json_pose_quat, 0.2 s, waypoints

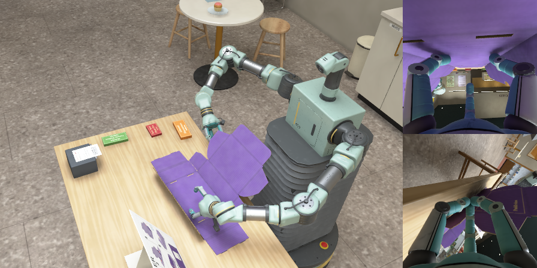R 418 -212 852, 9 87 -49, 9 48 87, 2, tips 0 -8 147, 8 4 147, -7 5 147. L 636 50 834, 5 -79 -62, 87 34 -37, 80, tips 0 49 147, 40 -25 147, -42 -24 146. Base. Camera 1122 950 2127, -35 -66 -67, -90 44 4
{"right": {"position": [0.418, -0.212, 0.852], "rotation": [0.015, 0.063, 0.861, 0.504], "gripper": 0.002, "thumb": [0.000, -0.008, 0.147], "index": [0.008, 0.004, 0.147], "middle": [-0.007, 0.005, 0.147]}, "left": {"position": [0.636, 0.050, 0.834], "rotation": [0.237, 0.441, 0.783, -0.369], "gripper": 0.080, "thumb": [0.000, 0.049, 0.147], "index": [0.040, -0.025, 0.147], "middle": [-0.042, -0.024, 0.146]}, "base": [0.000, 0.000, 0.000]}

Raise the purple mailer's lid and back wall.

{"right": {"position": [0.421, -0.259, 0.860], "rotation": [-0.019, 0.042, 0.872, 0.487], "gripper": 0.001, "thumb": [0.000, -0.007, 0.146], "index": [0.007, 0.004, 0.146], "middle": [-0.007, 0.004, 0.146]}, "left": {"position": [0.632, 0.049, 0.822], "rotation": [0.224, 0.438, 0.786, -0.374], "thumb": [0.000, 0.047, 0.147], "index": [0.045, -0.019, 0.147]}}
